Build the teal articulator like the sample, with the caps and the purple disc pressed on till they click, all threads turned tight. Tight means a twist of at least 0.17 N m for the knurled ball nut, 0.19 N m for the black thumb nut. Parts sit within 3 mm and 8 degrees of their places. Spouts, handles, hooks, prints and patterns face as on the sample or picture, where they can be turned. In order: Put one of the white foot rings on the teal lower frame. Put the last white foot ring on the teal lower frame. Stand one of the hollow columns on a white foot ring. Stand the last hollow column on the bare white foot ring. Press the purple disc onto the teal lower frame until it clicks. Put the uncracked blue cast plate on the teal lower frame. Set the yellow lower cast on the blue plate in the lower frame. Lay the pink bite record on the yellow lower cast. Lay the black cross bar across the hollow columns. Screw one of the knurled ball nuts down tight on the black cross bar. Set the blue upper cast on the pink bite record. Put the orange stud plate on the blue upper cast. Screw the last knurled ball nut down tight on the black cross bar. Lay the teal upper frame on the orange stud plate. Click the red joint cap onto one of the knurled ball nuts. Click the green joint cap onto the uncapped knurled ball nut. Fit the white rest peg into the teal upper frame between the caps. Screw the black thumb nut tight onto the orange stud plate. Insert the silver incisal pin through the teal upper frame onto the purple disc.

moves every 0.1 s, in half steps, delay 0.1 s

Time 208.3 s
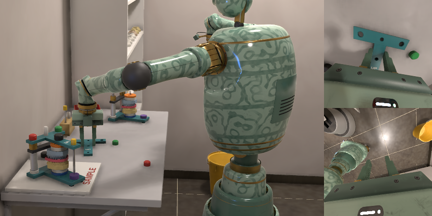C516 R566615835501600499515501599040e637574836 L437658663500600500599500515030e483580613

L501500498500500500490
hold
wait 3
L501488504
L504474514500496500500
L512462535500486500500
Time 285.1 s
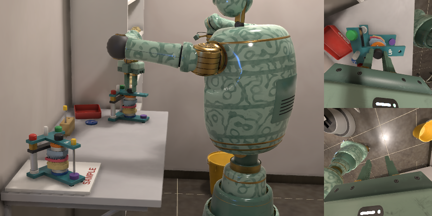C516 R566615835500600499515501599040e637574836 L471627751499600500579501438025e464569679

L499514498501618498500
L499514498499618498500
L499514498500616500500
L499514498500616500500
L499514498500618500500
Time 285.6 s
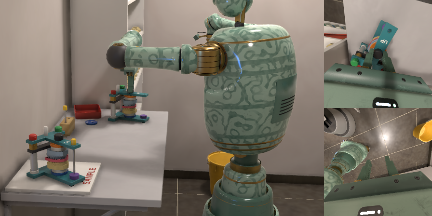C516 R566615835500600499515501599040e637574836 L471628751500600501482500402025e464578679

L498514499500618500500
L498514499500618500500
L498514499500618500500
L498514499500610500500
L500514500500576500500
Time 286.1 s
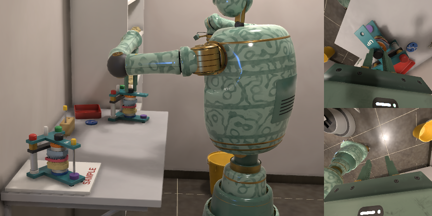C516 R566615834500600499515501599040e637574836 L470628751500600501404500472025e464586680

L500512500500538500500
L500506500
L500502500500498500510
L500500500
hold
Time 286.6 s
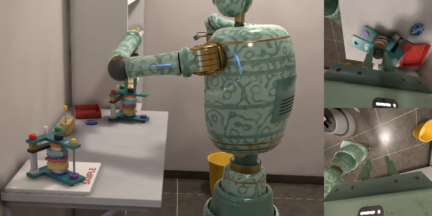C516 R566615835501600499515501599040e637574836 L470628751500600500400500506031e465588680

L501498498500500500500
L501498498500492500500
L500500500500452500500
L502500501500408500500
L502498501500388500500
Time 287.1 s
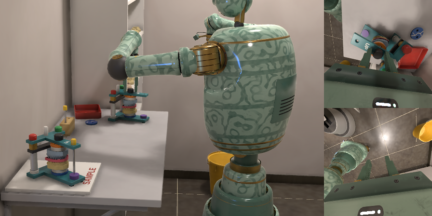C516 R566615835501600499515501599040e637574836 L470628751500600500400500490035e465587680

L501498498500386500500
L501500498500386500500
L500500500500386500500
L500498500500386500500
L502498501498384499500
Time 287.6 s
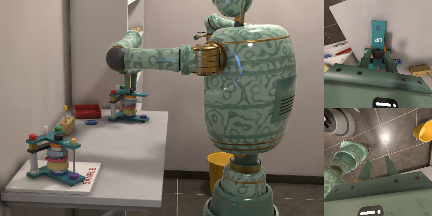C516 R566615835501600499515501599040e637574836 L470628751500600501461501408035e464578679

L502498501498384499500
L500498500499386502500
L500500500499386502500
L500500500500386500500
L500498500500386500500
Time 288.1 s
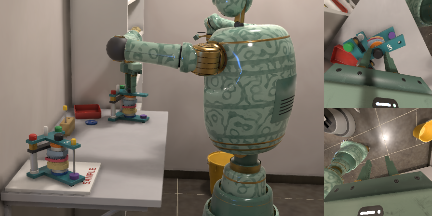C516 R566615835501600499515501599040e637574836 L470628751499600500563500423035e464569679

L500498500500386500500
L501500498500384500500
L499500498500384500500
L498498499500386500500
L500498500500386500500
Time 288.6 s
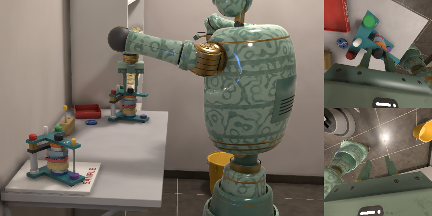C516 R566615835501600499515501599040e637574836 L470628751500600500598500520035e465560680

L501498498500384500500
L501498498500386500500
L501500498500386500500
L501500498500392500500
L501498498500426500500
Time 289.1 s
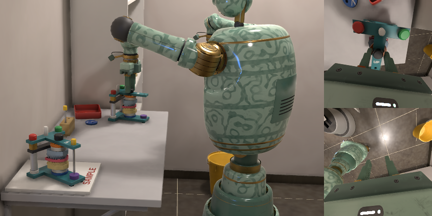C516 R566615835501600499515501599040e637574836 L470628751500600500528500596035e468552682

L501498498500464500464
L501500498500486500500
hold
hold
hold
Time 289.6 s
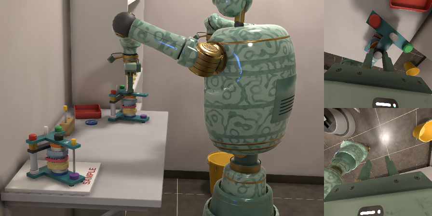C516 R566615835501600499515501599040e637574836 L470628751500600500491500600026e469548683

L500506500
L500512500
hold
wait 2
L500512500500550500500
L500512500500598500500
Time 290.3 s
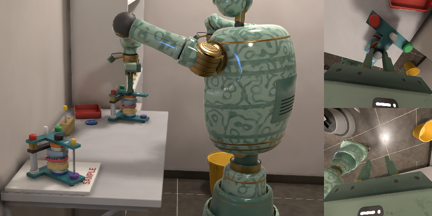C516 R566615835501600499515501599040e637574836 L470628751500600500491500600026e469549683

L500512500501614498500
L500512500501616498500
L500512500500618500500
L502512501500618500500
L501512498501618498500
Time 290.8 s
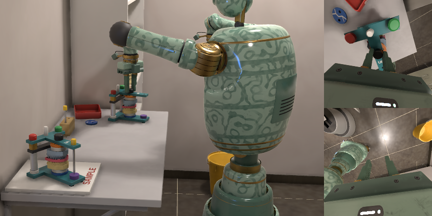C516 R566615835500600499515501599040e637574836 L470628751500600500580501561026e466558681

L501512498501618498500
L501512498500618500500e494534498
L501512498500618500500e495534496
L501512498501616498500e495536496
L501512498501616498500
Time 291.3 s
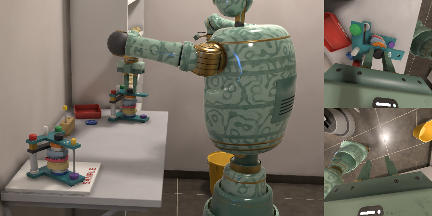C516 R566615835500600499515501599040e637574836 L470628751499600500590501457026e464566680

L501512498500618500500
L501512498500618500500
L501512498499618498500
L498512499499618498500
L498512499498618499500
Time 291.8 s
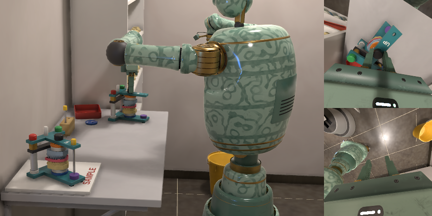C516 R566615835500600499515501599040e637574836 L471628751499600501503501400026e463575679

L500512500500612500500
L499500502500480500500
L499500502
hold
hold
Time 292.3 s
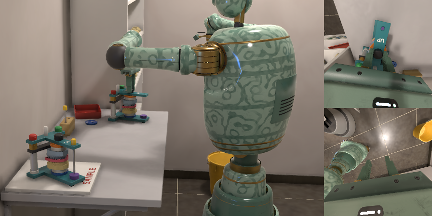C516 R566615835501600499515501599040e637574836 L471628751500600500469500405026e463577679

hold
L498506499
L498512499500502500500
L499512498500512500500
L499512498500522500500
hold
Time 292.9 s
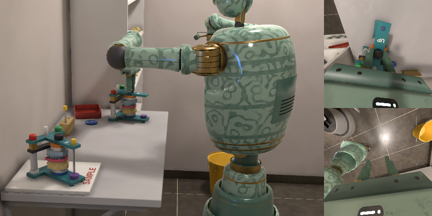C516 R566615835500600499515501599040e637574836 L471628751500600500466500406026e463578679

L500512500500508500500
hold
hold
L500512500500510500500
L500512500500516500500
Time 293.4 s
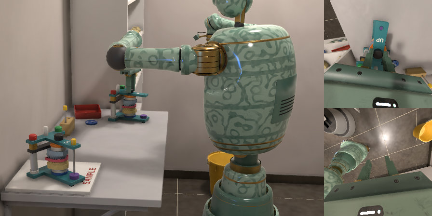C516 R566615835500600499515501599040e637574836 L470628751500600500460500408026e463578679

L500512500500512500500
hold
hold
L500506500
L500502500
L500500500
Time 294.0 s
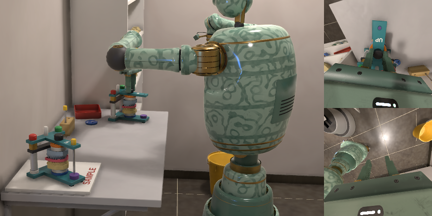C516 R566615835501600499515501599040e637574836 L470628751500600500454500411026e463578679

hold
hold
L500500500500502500513
hold
hold
hold
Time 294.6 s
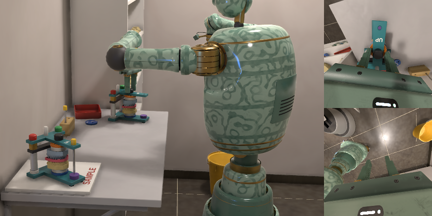C516 R566615835501600499515501599040e637574836 L470628751500600500453500412039e463578679

hold
hold
L501480498
L495460494500496500497
L473460473500474500500
L446474450500448500500
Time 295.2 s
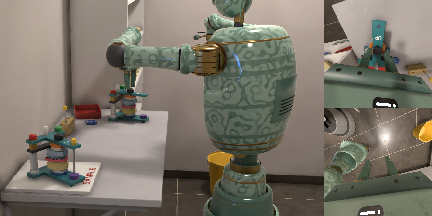C516 R566615835501600499515501599040e637574836 L469623750500600500456500410036e463576679

L428488434500432500500
L422496426500424500500
L420500426498422499500
L422502426498424499500
L420504426499424502500
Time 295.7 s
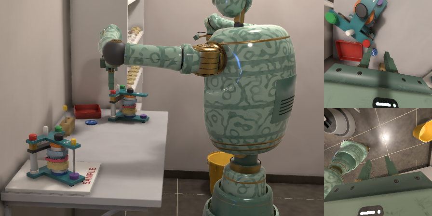C516 R566615835501600499515501599040e637574836 L449620732500600500522500402036e463571662

L420504426499424502500
L420504426500424500500
L419504428500422500500
L419506428498422501500
L421506428498426501500
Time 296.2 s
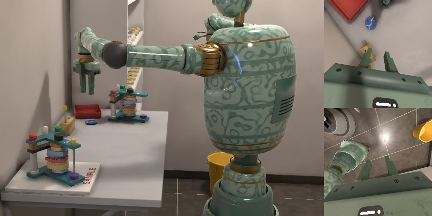C516 R566615835501600499515501599040e637574836 L427622711500600500582500443036e464571650

L428504433499432502500
L438504442499440502500
L456502458499458502500
L474502475500474500500
L488500490500488500500
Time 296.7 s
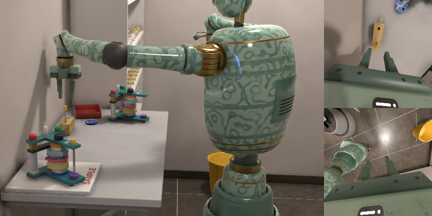C516 R566615835501600499515501599040e637574836 L410623696500600500600500493036e465571648

hold
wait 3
L501500498
hold
hold
hold
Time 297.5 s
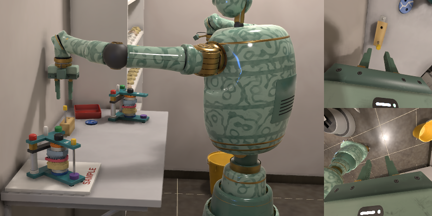C516 R566615835501600499515501599040e637574836 L409623695500600500600500496036e464571648

L502514501
L502528501
L502536501
L500534500
L500528500
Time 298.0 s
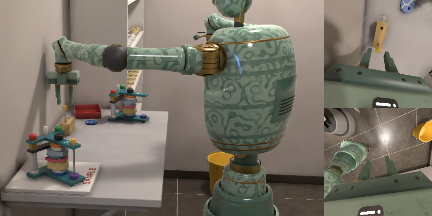C516 R566615835501600499515501599040e637574836 L410630696500600500600500496036e464573648

L502520501
L502510501
hold
hold
L501500498499500502464
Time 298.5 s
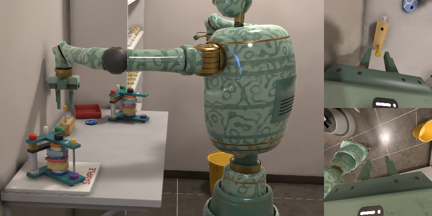C516 R566615835501600499515501599040e637574836 L410633696500600500600500496036e464575648

hold
hold
hold
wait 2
L500482500
L500464500
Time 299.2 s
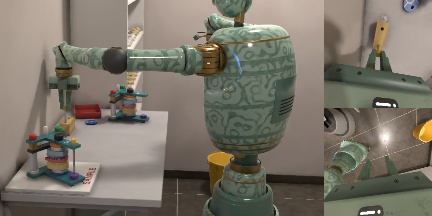C516 R566615835501600499515501599040e637574836 L410633696500600500600500496013e464575648

L502452501e499474502
L502450501
L504448501
L511450505501498498500
L539458524501492498500
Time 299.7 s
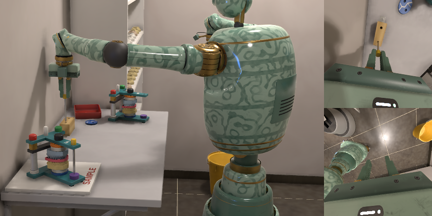C516 R566615835501600499515501599040e637574836 L410620696499600500600501496013e465570648

L566468545498486499500
L582474554498484499500
L587476557501482498500
L589476558501482498500
L589476558501484498500
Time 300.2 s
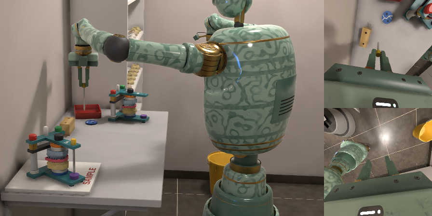C516 R566615835501600499515501599040e637574836 L429612709499600500599501510013e466564646

L589476558501484498500
L587476557501482498500e502464528
L589476558501482498500
L589476558500482500500
L587476557500484500500
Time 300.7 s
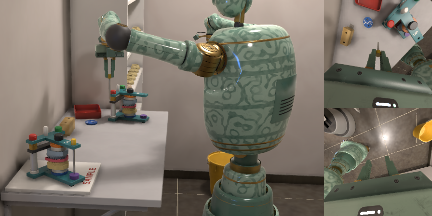C516 R566615835501600499515501599040e637574836 L453606725500600500597501526013e466556653

L589476558501484498500
L589476558501482498500
L585478557501482498500
L577482550500484500500
L566488543500488500500
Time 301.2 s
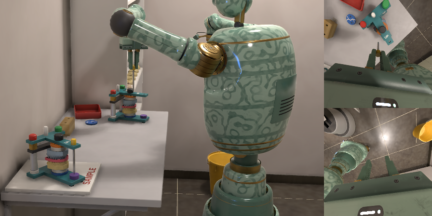C516 R566615835501600499515501599040e637574836 L476600740500600499591501541013e468545667

L547492531501492498500
L528496519501494498500
L514498508
hold
hold
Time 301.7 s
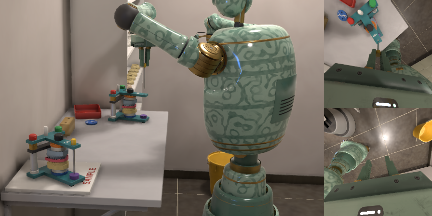C516 R566615835501600499515501599040e637574836 L485598746500600499588500547013e471541676

hold
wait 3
L498514499
L496526499
L498528499
L500522500
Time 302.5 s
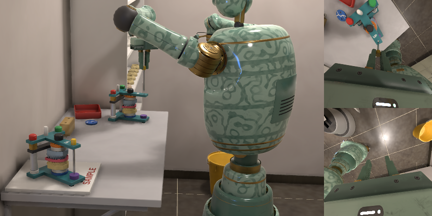C516 R566615835501600499515501599040e637574836 L485602746500600499588500547013e470542676

L502520499
L501516498502500501500
L501516498
L500514500
hold
